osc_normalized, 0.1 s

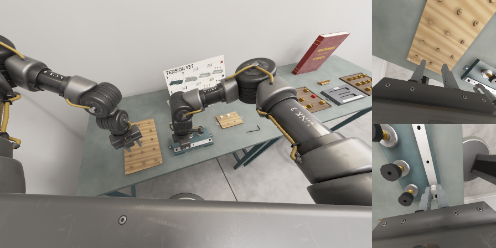R 413 29 60, 0 0 -100, -94 -33 0, 14. L 371 254 118, 0 0 -100, 56 -83 0, 40. Base. Camera 123 3 654, 59 2 -81, 3 -100 0

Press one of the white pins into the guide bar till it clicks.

[0.002, 0.002, -0.016, 0.024, 0.015, 0.000, 1.00, 0.000, 0.000, 0.000, 0.000, 0.000, 0.000, 0.28, 0.000, 0.000, 0.000]
